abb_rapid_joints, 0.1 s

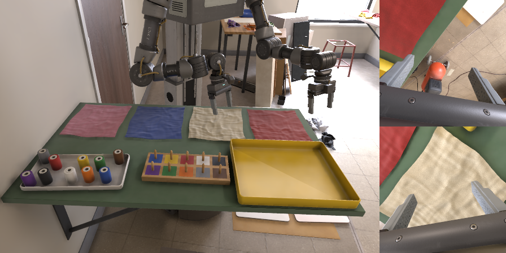R joints -6 22 -41 126 -16 -94 57, 312 -147 102, 31 0 -95, 7 -100 2, 96. L joints 26 -2 -10 75 -15 -88 4, 614 166 112, 24 -1 -97, 35 93 8, 96. Torso joints 945. Base. Camera 933 -938 664, -60 57 -55, 68 73 1
T_ROB_R: MoveAbsJ [-6.3,21.8,-41.2,125.6,-15.7,-93.5,57.2], vmax, fine, tool0;
T_ROB_R: g_MoveTo 96.0;
T_ROB_L: MoveAbsJ [26.3,-2.1,-9.8,75.2,-15.4,-87.6,4.1], vmax, fine, tool0;
T_ROB_L: g_MoveTo 96.0;
Set_torso [945.0];
Set_base [0.0,0.0,0.0];

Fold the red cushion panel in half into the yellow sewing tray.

T_ROB_R: MoveAbsJ [-5.1,19.8,-40.9,123.7,-16.3,-93.5,53.2], vmax, fine, tool0;
T_ROB_R: g_MoveTo 93.0;
T_ROB_L: MoveAbsJ [25.6,-2.8,-6.9,75.5,-20.9,-86.8,-2.4], vmax, fine, tool0;
T_ROB_L: g_MoveTo 93.0;
